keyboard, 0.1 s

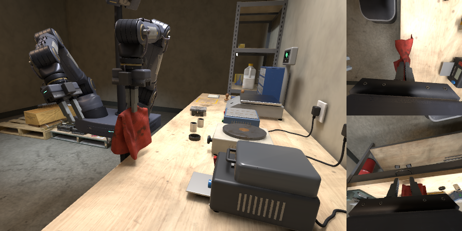R -327 200 647, 47 86 -19, 38 0 92, 29. L -124 149 606, 0 100 0, 94 0 -35, 3. Camera 321, 1 27 96, 100 -3 0

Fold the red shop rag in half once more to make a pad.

L> x3
